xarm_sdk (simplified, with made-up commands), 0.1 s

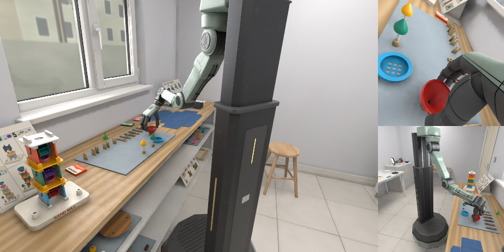R 647 56 65, 0 0 -100, -14 99 0, 74, tips 20 9 149, 31 102 150, 8 102 150, -13 48 80. Base. Camera -619 632 595, 76 -55 -35, -57 -82 4
arm.set_servo_cartesian([646.6, 56.3, 65.2, 179.8, 0.0, -172.1])
arm.set_gripper_position(545)
arm.move_thumb(19.7, 8.9, 148.6)
arm.move_index(30.7, 102.0, 150.1)
arm.move_middle(8.1, 101.6, 150.1)
arm.move_ring(-13.4, 48.1, 79.5)
base.move(0.0, 0.0, 0.0)

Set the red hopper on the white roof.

arm.set_servo_cartesian([646.6, 56.2, 65.3, 179.8, 0.0, -172.1])
arm.set_gripper_position(440)
arm.move_thumb(19.7, 14.9, 148.6)
arm.move_index(30.7, 101.0, 150.1)
arm.move_middle(8.1, 99.6, 149.1)
arm.move_ring(-13.4, 48.1, 77.5)
base.move(0.3, 0.0, 0.0)
